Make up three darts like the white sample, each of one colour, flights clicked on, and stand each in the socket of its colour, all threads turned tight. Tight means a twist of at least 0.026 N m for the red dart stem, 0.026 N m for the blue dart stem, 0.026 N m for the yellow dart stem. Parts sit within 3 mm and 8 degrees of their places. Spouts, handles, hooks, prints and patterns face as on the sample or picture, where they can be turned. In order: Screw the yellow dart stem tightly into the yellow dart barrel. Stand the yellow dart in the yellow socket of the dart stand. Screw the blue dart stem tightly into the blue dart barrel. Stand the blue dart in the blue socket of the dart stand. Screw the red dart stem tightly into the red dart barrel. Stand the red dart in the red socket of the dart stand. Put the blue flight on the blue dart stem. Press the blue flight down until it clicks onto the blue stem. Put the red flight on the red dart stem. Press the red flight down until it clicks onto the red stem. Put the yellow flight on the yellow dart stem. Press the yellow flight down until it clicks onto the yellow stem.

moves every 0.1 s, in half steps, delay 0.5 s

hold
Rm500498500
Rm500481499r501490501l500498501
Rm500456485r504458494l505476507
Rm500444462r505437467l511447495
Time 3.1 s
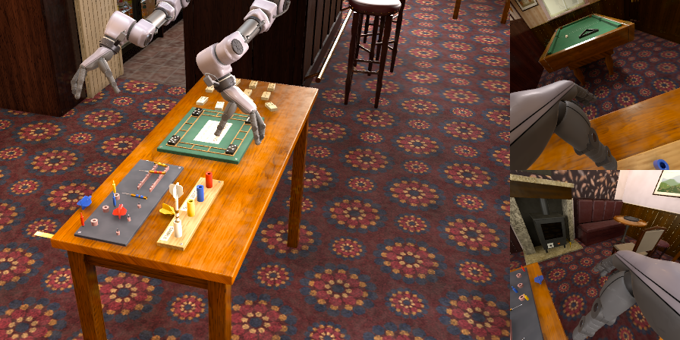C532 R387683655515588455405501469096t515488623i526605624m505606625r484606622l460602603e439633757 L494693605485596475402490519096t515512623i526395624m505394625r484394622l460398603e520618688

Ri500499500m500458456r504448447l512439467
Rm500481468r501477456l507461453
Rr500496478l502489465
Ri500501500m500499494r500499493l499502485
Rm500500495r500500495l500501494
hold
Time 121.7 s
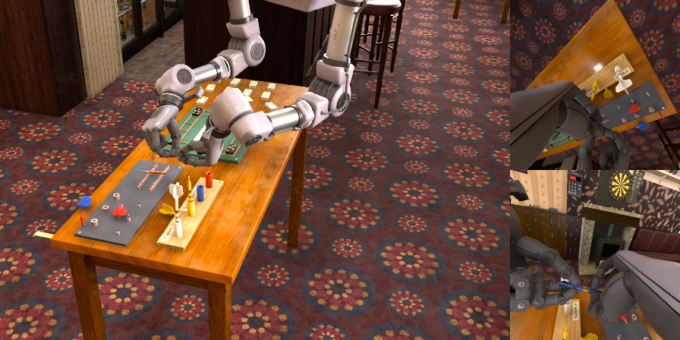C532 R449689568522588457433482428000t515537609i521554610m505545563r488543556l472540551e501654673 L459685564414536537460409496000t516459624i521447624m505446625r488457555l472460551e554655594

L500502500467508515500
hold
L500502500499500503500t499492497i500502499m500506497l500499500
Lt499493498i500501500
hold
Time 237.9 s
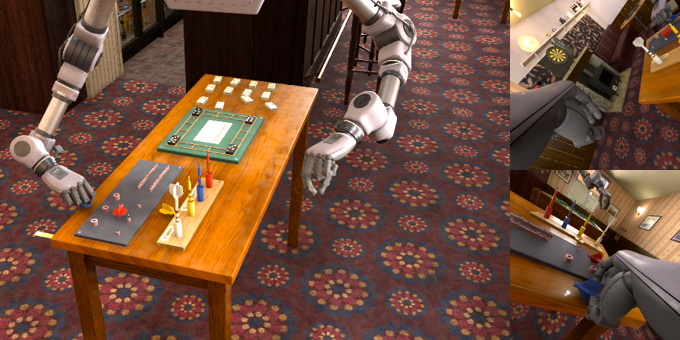C532 R388736580533594489579467448001t516532607i522554607m505543571r489540562l473537557e385645638 L539683525486590459586531541013t515467624i522439625m505440625r489460566l473462559e599623621

R500478500i500494497m500500497r500501498l500501498
R506468501497498499500
R517456503493498500500
R535450506482494502500m500501499r500501499l500501499
R557450510469490504500
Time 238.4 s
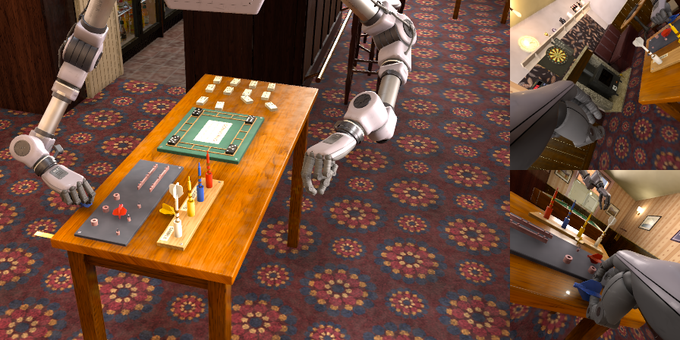C532 R388736580533594490579467448001t515533608i521554609m505543566r488541558l473538553e385645638 L539683525486590459586531541013t515467624i522439625m505440625r489460566l473462559e599623621

R577450512457488504500
R590454513453486505500
R594458512451486506500
R594458512448484505500
R593458513448484505500
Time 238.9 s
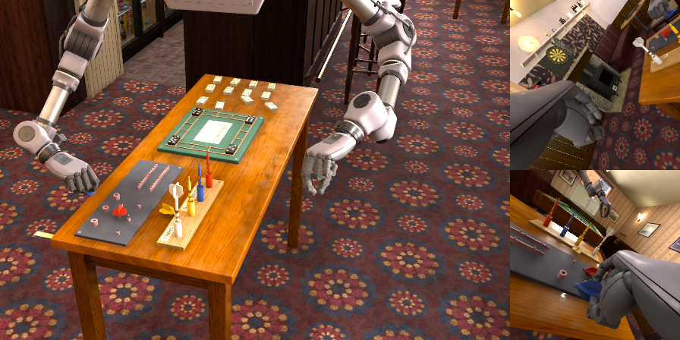C532 R393725580531593482581464454001t515533608i521553609m505544563r488543556l472539551e383641649 L539683525486590459586531541013t515467624i522439625m505440625r489460566l473462559e599623620

R591460512450484504500
R593460511450484504500
R593460511451484506500
R592460509451484506500
R590462510451484506500
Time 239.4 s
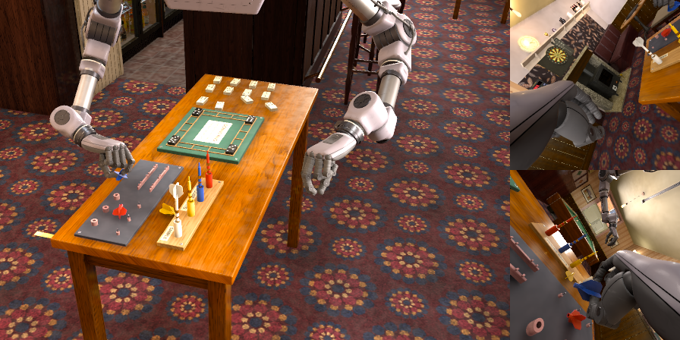C532 R417712582531579448588455484001t515533608i521553609m505544563r488543556l472539551e394637667 L539683525486590459586531541013t515467624i522439625m505440625r489460566l473462559e599623620

R592462509448484505500
R592462509448484505500
R588464507453484505500
R578472506457484504500
R563486504466488503500
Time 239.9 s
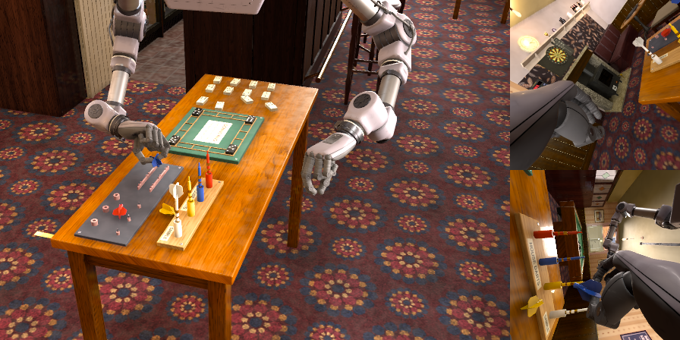C532 R442700584537551422590461517001t515533608i521553609m505544563r488543556l472539551e412637676 L539683525487590459586531541013t515467624i522439625m505440625r489460566l473462559e599623620

R543502503476492504500
R522512500487494502500
R507516500
R500512500
hold
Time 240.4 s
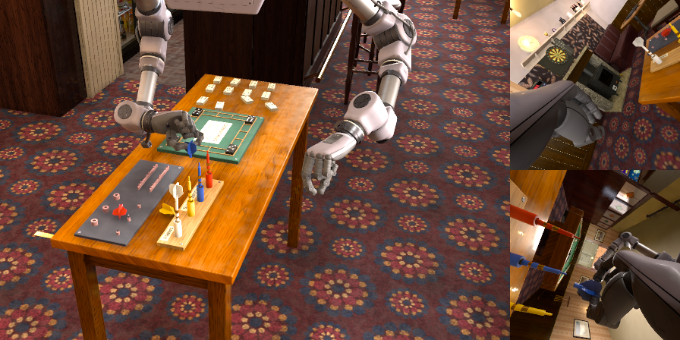C532 R465690586546516413588479543001t515533608i521553609m505544563r488543556l472539551e431636677 L539683525487590459586531541013t515467624i522439625m505440625r489460566l473462559e599623621

R500502500
hold
R500500500
R498502501
R498506504504500499500
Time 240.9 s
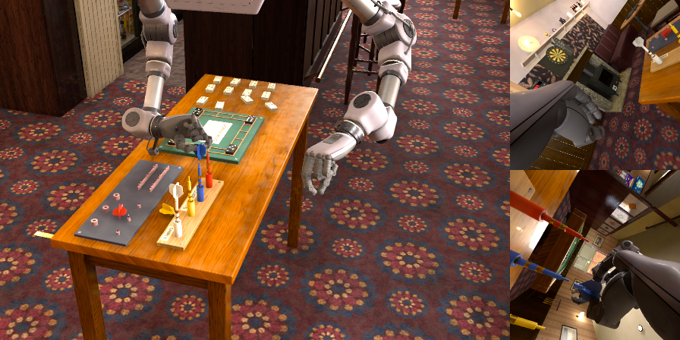C532 R470692586549509413587483547001t515533608i521553609m505544563r488543556l472539551e436638673 L539683525486590459586531541013t515467624i522439625m505440625r489460566l473462559e599623621

R498508504
R498510504503500498500
R498510501
R500510500
R500508500
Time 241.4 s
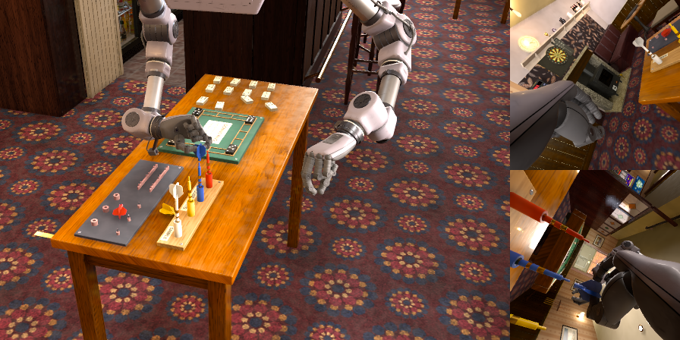C532 R470693586549509413587483547001t515533608i521553609m505544563r488543556l472539551e436638673 L539683525486590459586531541013t515467624i522439625m505440625r489460566l473462559e599623621

R500506500
R500506500
hold
hold
hold
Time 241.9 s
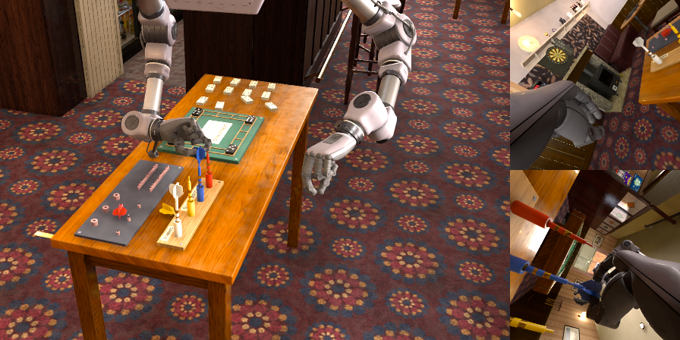C532 R469695587549511414586481547001t515533608i521553609m505544563r488543556l472539551e435639672 L539683525486590459586531541013t515467624i522439625m505440625r489460566l473462559e599623620

R501502497509500499500t503510495i500492496l500501500
R501502494518502498500t503511495i499491495m500501500
R501504494513502498500t503512494i499489494
R502508499507500500500
R502510499i499489495
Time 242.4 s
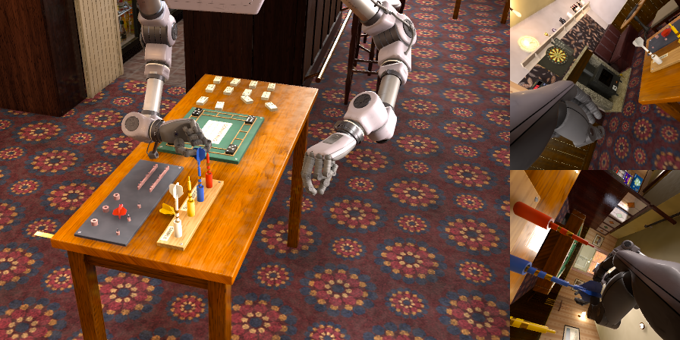C532 R469696587549511414586481547001t514533608i521553609m505544563r488543556l472539551e435639672 L539683525486590459586531541013t515467624i522439625m505440625r489460566l473462559e599623621

R500512500
R500514500
hold
R501510497
Rt506512495i499489494
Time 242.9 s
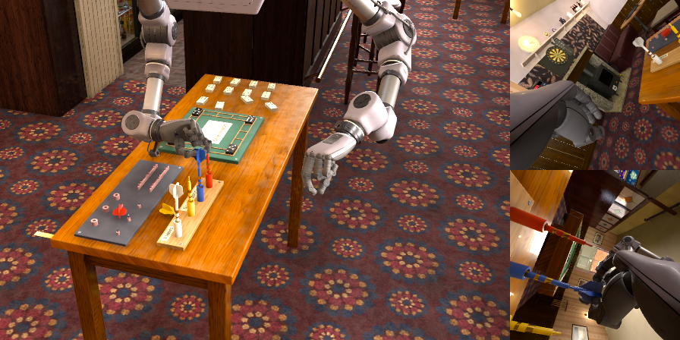C532 R469697586549518415586476544001t513534608i521553609m505545563r488543556l472540551e435639672 L539683525486590459586531541013t515467624i522439625m505440625r489460566l473462559e599623621

hold
hold
R500504500t504506498i500494497
R500500500t500499500i500499500
Ri500501500
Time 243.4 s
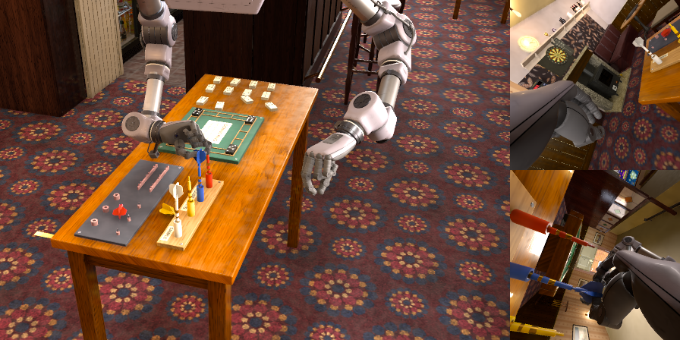C532 R470698586549518415586476544000t512534607i521553609m505545563r488543556l472540551e435640672 L539683525486590459586531541013t515467624i522439625m505440625r489460566l473462559e598624621

hold
Rt500499500i500501500
Ri500501500
Rt500494500i500505500m500500501
Rt502491501i501511500m500499505r500498505l500499504
Rt503490501i501513500m500498507r500499505l501497505
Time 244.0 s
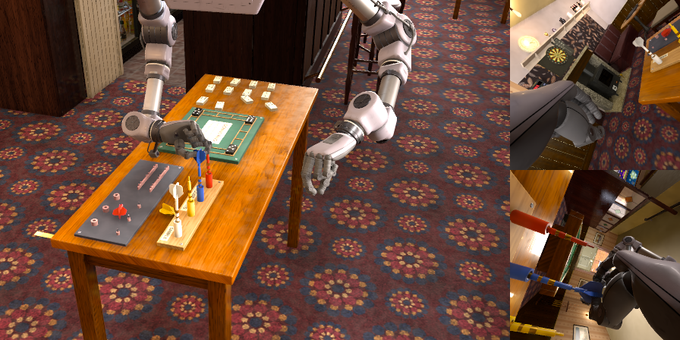C532 R469698586549519415587476544001t512533608i521554610m505545563r488543556l472540551e435640672 L539683525486590459586531541013t515467624i522439625m505440625r489460566l473462559e599624620

Rm500498508r500499505l501498506
Rt502498500m500500506r500499505l500499504
Rt501501500m500500504r500499505l500500503
R500494500r500499504l500500502
R498486501
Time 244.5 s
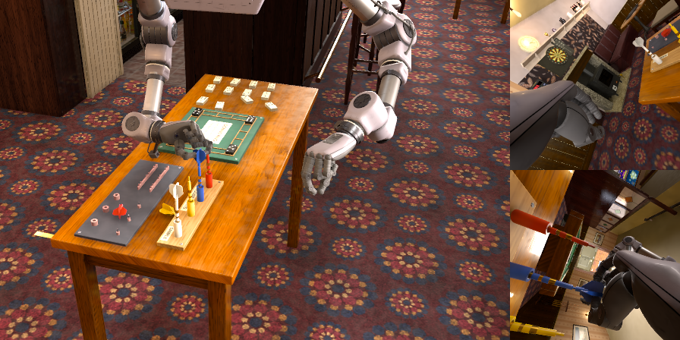C532 R470698586549518415586476544010t512528608i522560610m505545564r488543556l472540552e435640672 L539683525486590459586531541013t515467624i522439625m505440625r489460566l473462559e599623620

R498474504502500499500
R497464507504498499500
R496464505513494498500
R496472501524488496500
R494482499534484497500
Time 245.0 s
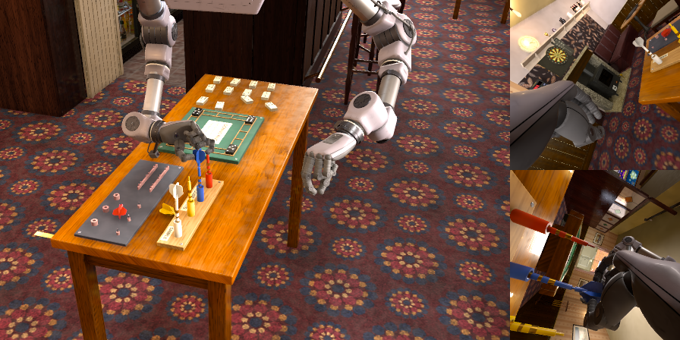C532 R470697586549518415586476544018t515523608i523569610m505543574r489541565l473538559e435640672 L539683525486590459586531541013t515467624i522439625m505440625r489460566l473462559e599623620

R495490496542482499500
R495494496548484500500
R495496496550486503500
R497494495552488506500
R497494495554492510500
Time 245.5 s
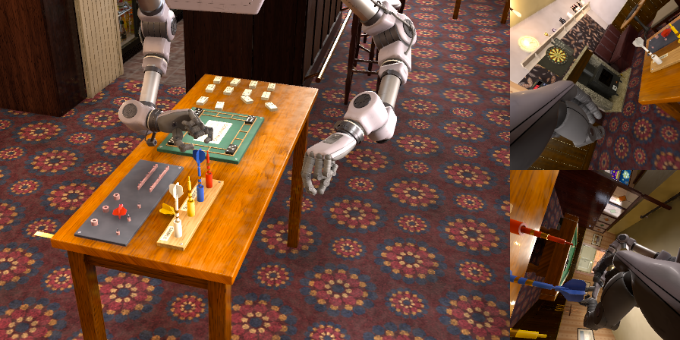C532 R469690587553526419584470545018t515523608i523569610m505543574r489540566l473538559e433637676 L539683525486590459586531541013t515467624i522439625m505440625r489460566l473462559e599623620

R499496496552496514500
R499496496550498515500
R501496494550504515500
R501496494548508519500
R501498497546510520500
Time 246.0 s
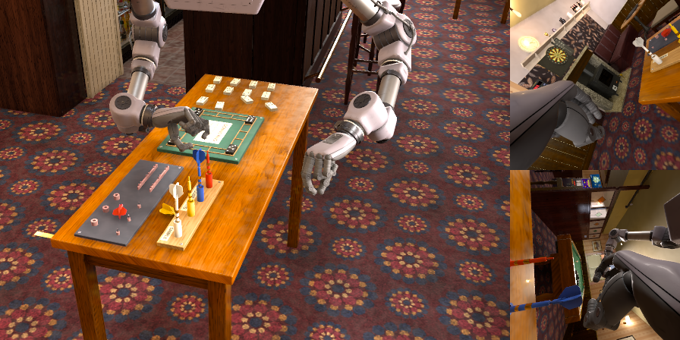C532 R468689587561555443579454541018t515523608i523569610m505543574r489540566l473538559e427641671 L539683525486590459586531541013t515467624i522439625m505440625r489460566l473462559e599623621

R499498496542510520500
R499498496532510515500
R501498497520508508500
R500500500511504505500
hold
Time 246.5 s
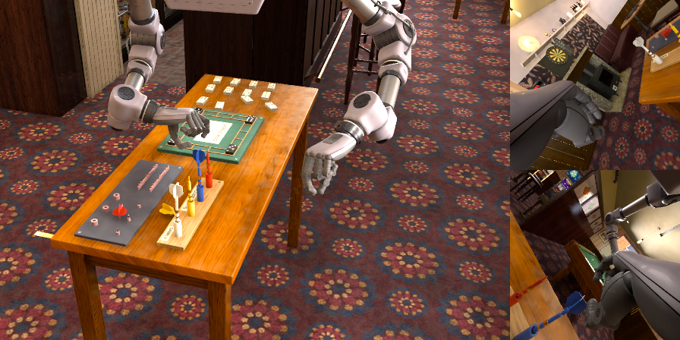C532 R468689587552582476585451518018t515523608i523569610m505543574r489540566l473538559e427644666 L539683524486590459586531541013t515467624i522439625m505440625r489460566l473462559e599623621

hold
hold
hold
Rt503502501i500503501m500500501
Rt522514503i502519507m500501514r500499505l500500501
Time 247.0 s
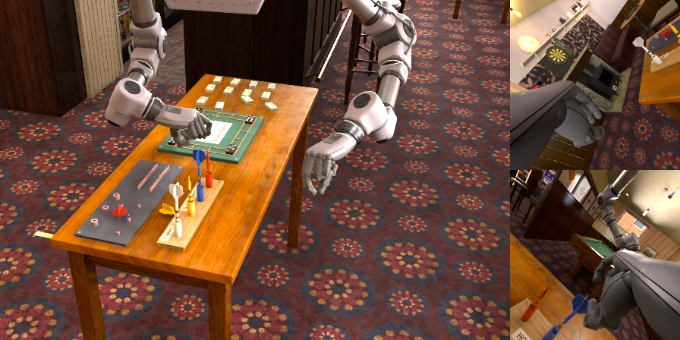C532 R467689587539592499592461497018t515523608i523569610m505543574r489540566l473538559e429646662 L539683525486590459586531541013t515467624i522439625m505440625r489460566l473462559e599623621

Rt542533497i504546505m500524543r500505530l500500514
Rt546551483i506558495m500574547r497544553l497518538
Rt526560468i506553481m500604515r493589537l488561539
Rt499552467i503527485r492595504l484578516
Ri501510492r494561482l486566488
Rt495508495i500502498m500510491l495524488
Rt499494506i498483515m500487509r500502498l499506495
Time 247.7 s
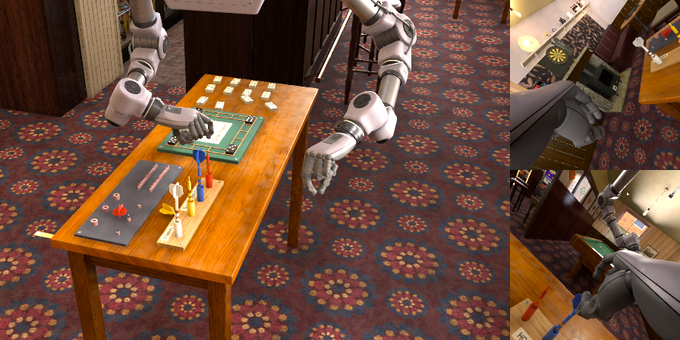C532 R467689587539592499592461498017t528530611i524580615m505543582r489539569l473538560e429646662 L539683525486590459586531541013t515467624i522439625m505440625r489460566l473462559e599623620

Rt495479512i495451527m500440518r504461518l504483511
Rt482468512i492419524m500404491r508415503l511448510
Rt470458503i493429510m500415457r508409468l515425482
Rt468461494m500455451r504443449l512440462
Rt480476493r501482460l505473463
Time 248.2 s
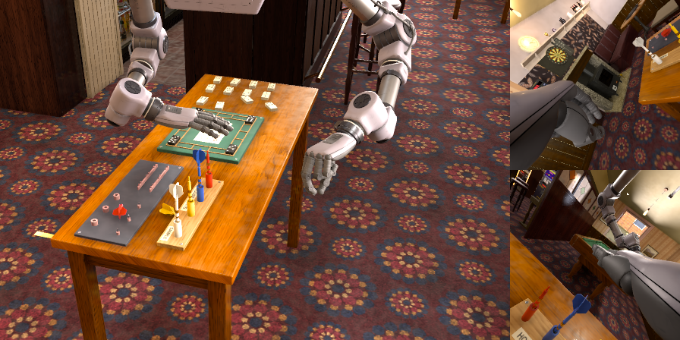C532 R467689587539592499592461498028t559602575i530640601m505648607r480639603l457617590e429646662 L539683525486590459586531541013t515467624i522439625m505440625r489460566l473462559e599623620

Rt489488496i500496499r500497485
Rt497497499i500499500m500500498r500499494l500499494
R500502500t497498498i500495499m500500499l500500495
R500508500
R502512499t499499498
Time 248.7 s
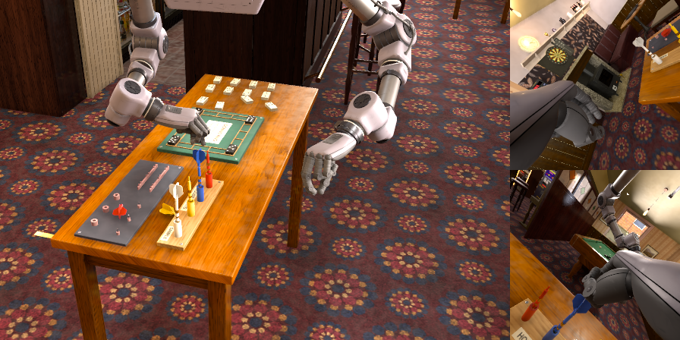C532 R467689587539592499592461498000t533557586i521555627m505545583r489543583l472542580e429646662 L539683525486590459586531541013t515467624i522439625m505440625r489460566l473462559e599623621

R502514499
R499512498
R497510495
R497508495
R498510497i500498500
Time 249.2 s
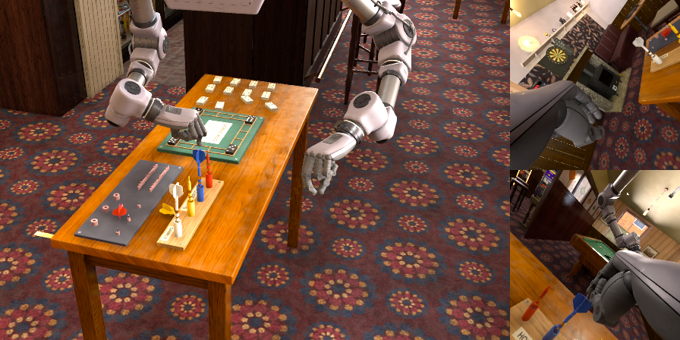C532 R467690587539592499592461498000t521545581i520548625m505544574r489540566l473537560e429646662 L539683525486590459586531541013t515467624i522439625m505440625r489460566l473462559e599623621

R499514498i500498500
R497516499i500498499
R498518501501500502500i500495498
Ri499493498
Ri499488496
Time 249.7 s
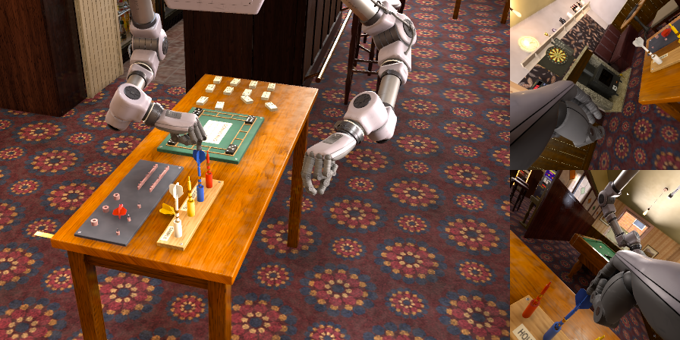C532 R467692586539592498592461498000t521544580i521549625m505544574r489540566l473537559e428647661 L539683525486590459586531541013t515467624i522439625m505440625r489460566l473462559e599623621

hold
Ri499489496
Ri499491497
Ri499491497
R498518504
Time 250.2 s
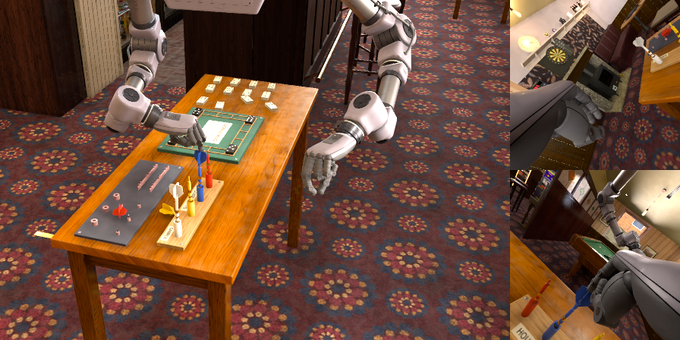C532 R467693586540592499591460497000t521544580i521554627m505544574r489540566l473537559e428647660 L539683524486590459586531541013t515467624i522439625m505440625r489460566l473462559e598624621

R495520503i499489496
R496524505i499489496
R497526507i499488495
hold
R498526508i499487495
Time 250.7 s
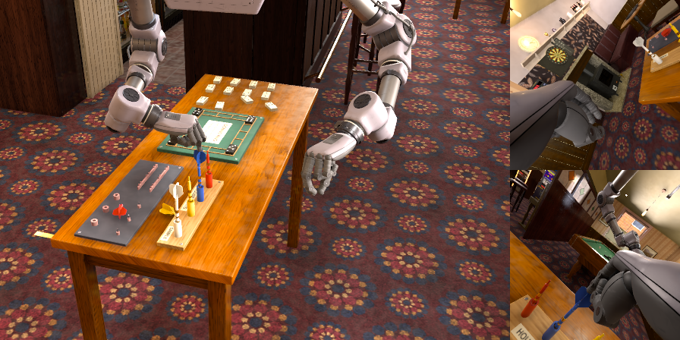C532 R467693586540592499591460497000t521544580i521551626m505544574r489540566l473537559e428647660 L539683524486590459586531541013t515467624i522439625m505440625r489460566l473462559e598624621

hold
hold
R498526508i499484494
R495526511i499483493
R495528511
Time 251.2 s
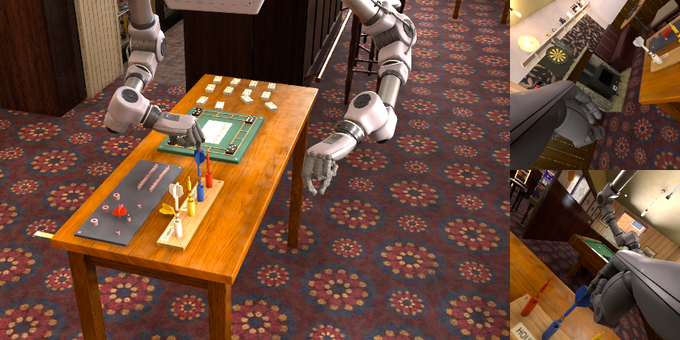C532 R466693585541591498591459497000t521544580i521552626m505544574r489540566l473537559e427647660 L539683524486590459586531541013t515467624i522439625m505440625r489460566l473462559e598624621

R496532512i499482493
Ri498480492
hold
Ri498478490
Ri498480491
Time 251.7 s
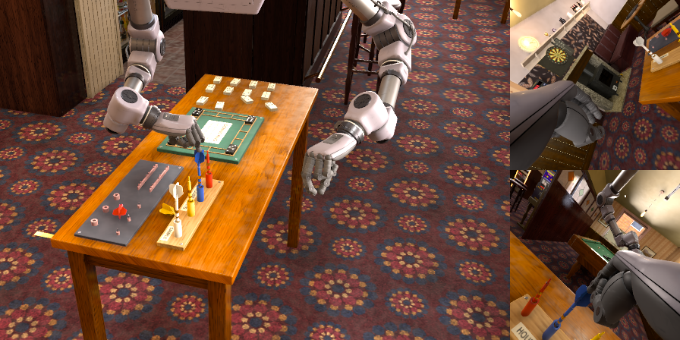C532 R466693586541591498591459497000t521544580i521552626m505544574r489540566l473537559e427647660 L539683524486590459586531541013t515467624i522439625m505440625r489460566l473462559e598624621

Ri499483491
R500528507i499484492
R502522506i499484492
R503516505
R505510504i499485493
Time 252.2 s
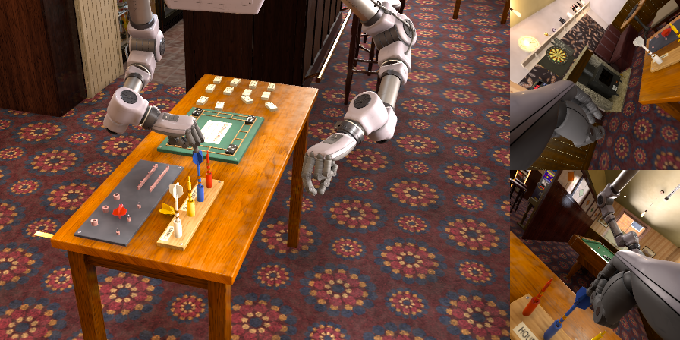C532 R466693586541591498591459497000t521544580i520546624m505544574r489540566l473537559e426647661 L539683524486590459586531541013t515467624i522439625m505440625r489460566l473462559e598624621

R505504504
R502496503i499487493
R500486500i499491495
R499478498i500496498
R500478500i500505502
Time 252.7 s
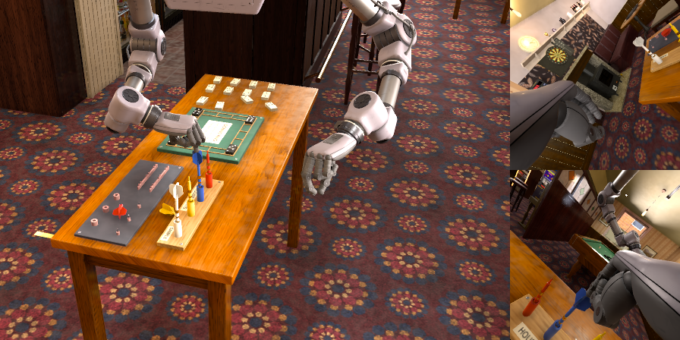C532 R466693586540592498592460497000t521544580i520543623m505544574r489540566l473537559e427647661 L539683524487590459586531541013t515467624i522439625m505440625r489460566l473462559e599624621

R501486502i501506503
hold
Ri500505502
Ri500503501
Ri500504502
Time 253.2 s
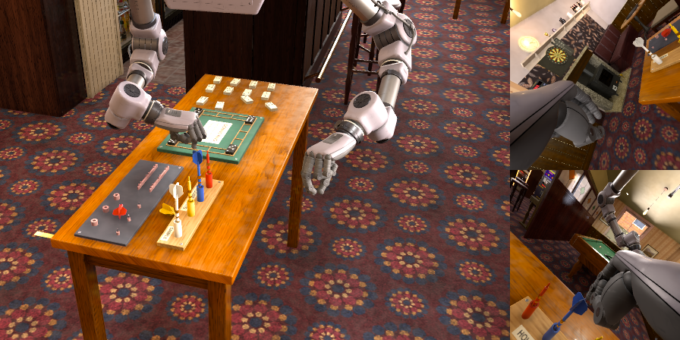C532 R467690586539592499592461497000t521543581i520538620m505544574r489540566l473537559e428647661 L539683525486590459586531541013t515467624i522439625m505440625r489460566l473462559e599623620

R499496498i500501501
R499488498
R500480500i500501500
R500476500i500501500
R500478500
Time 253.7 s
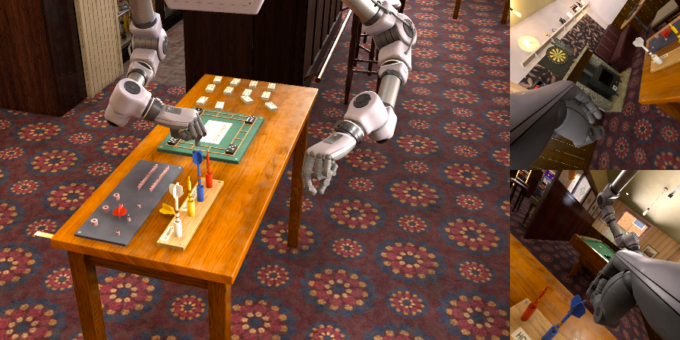C532 R467689587539592499592461497000t521544580i520545624m505544574r489540566l473537559e429646661 L539683525486590459586531541013t515467624i522439625m505440625r489460566l473462559e599623620

R500484500
hold
hold
hold
R500500500
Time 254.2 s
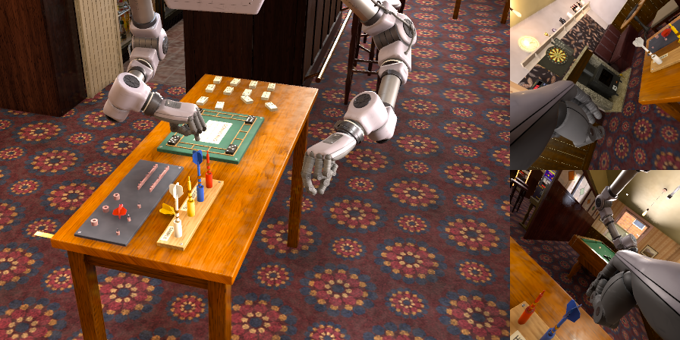C532 R467684586539592499592461497000t521544580i520545624m505544574r489540566l473537559e429646662 L539683525486590459586531541013t515467624i522439625m505440625r489460566l473462559e599623620

Ri500502501
Rt500501508i501510503
Rt498492529i503529506
Rt496468542i504541504
Rt495450534i505547499
Rt496452515i504535495
Rt498472502
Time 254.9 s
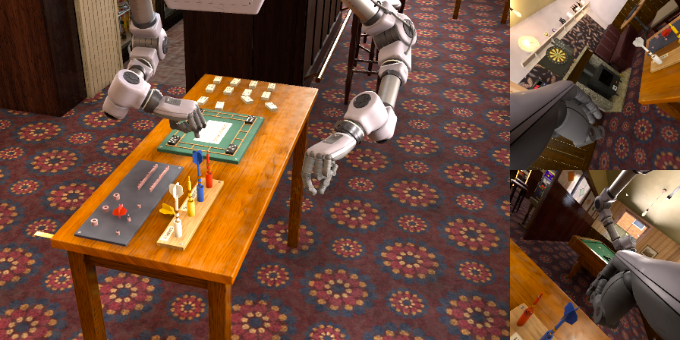C532 R467682586539592499592461497000t521544580i520545624m505544574r489540566l473537559e429646662 L539683525486590459586531541013t515467624i522439625m505440625r489460566l473462559e599623620

Rt499488498
Rt500496499
hold
hold
hold
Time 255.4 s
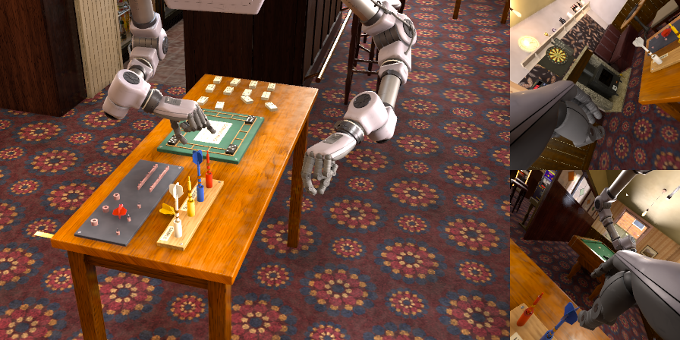C532 R467683586539592499592461497043t517508624i524589629m505544574r489540566l473537559e429646662 L539683525486590459586531541013t515467624i522439625m505440625r489460566l473462559e599623620

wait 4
R500502500505506497500t500507501i500501499
R500504500511512495500t500511501i500497499
R500506500521520491500t500513501i500494499
R499506498528528489500t500511497i500493499
R499508498536532486500t500511492i499492497
R500510500538534485500t500511488i499491494
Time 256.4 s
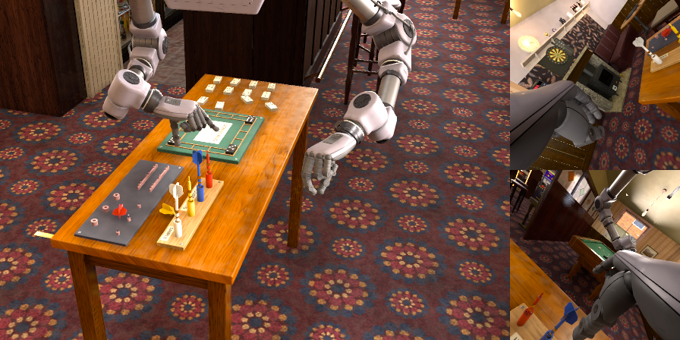C532 R467683586539592499592461497069t515488623i525600626m505544574r489540566l473537559e429646662 L539683525486590459586531541013t515467624i522439625m505440625r489460566l473462559e599623620

R500512500538534485500t500510487i499490489
R500512500538534485500t500510491i500490486
R500510500537534483500i500491490
R500512500538534482500t500503498
R498512501539534484500t500503500i500496499
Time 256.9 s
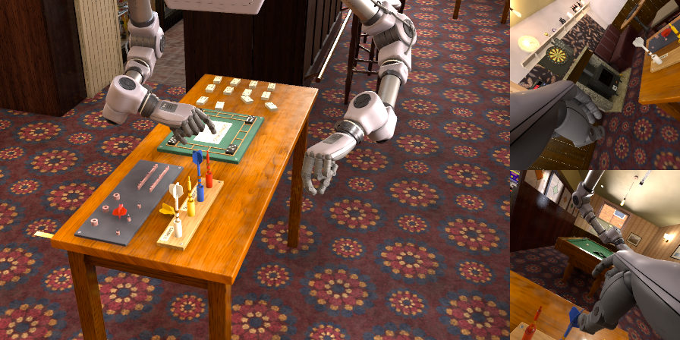C532 R467684587548587510585457470046t516506622i525591625m505544574r489540566l473537559e426646663 L539683525486590459586531541013t515467624i522439625m505440625r489460566l473462559e599623620

R500512500539532484500t500502500i500499500
R499512503538534482500t500507499i499495498m500500499r500500499l500500499
R499512503537532483500t499500500i500499500m500500499r500500501l500501500
R499512503538532482500t500502499i500497499r500500501
R501512502540534481500t501508498i500491497m500500498r500500498l500500499
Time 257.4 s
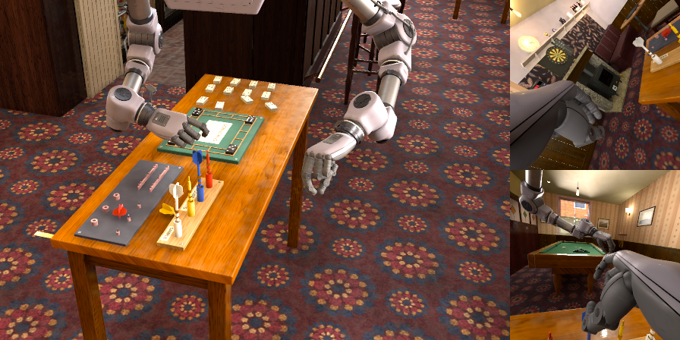C532 R468686587566572521563463431025t516519608i523575610m505544574r489540566l473537559e425643667 L539683525486590459586531541013t515467624i522439625m505440625r489460566l473462559e599623620

R502510503538532482500t500499500i500499500m500500501r500500499l500500501
R501512504538532482500t500497501i500502502r500500501
R499510503537530483500r500500502l500500501
R501510504532528484500r500500501
R502508503524522486500
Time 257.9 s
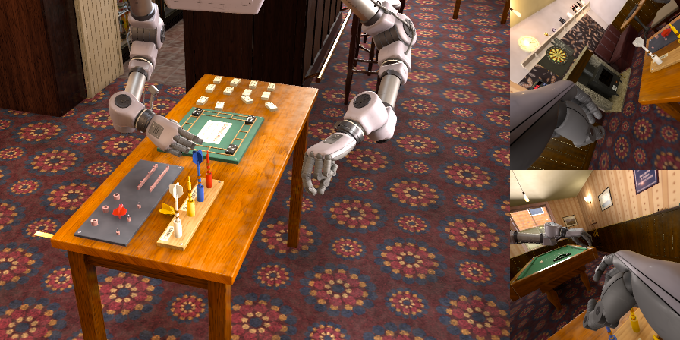C532 R468689587581554522536483408020t515523608i523572609m505544574r489540566l473538559e426641671 L539683525486590459586531541013t515467624i522439625m505440625r489460566l473462559e599623620

R501506502516514492500
R500502500508506497500
hold
hold
R500504500500502500500
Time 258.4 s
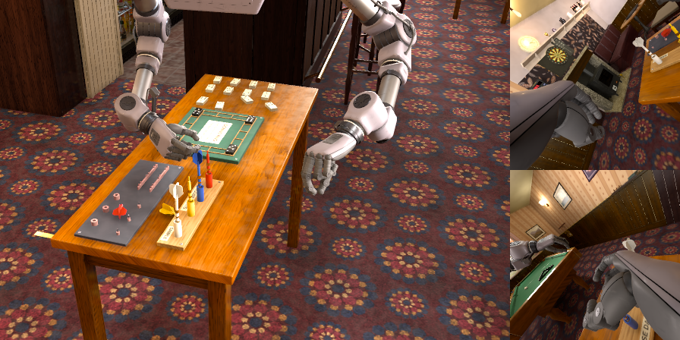C532 R468691588594533512507513401020t516522608i523571610m505544574r489540566l473538560e430637676 L539683525486590459586531541013t515467624i522439625m505440625r489460566l473462559e599623620

R500510500
R500518500503504501500
R500524500504506499500
R500526500
R500524500
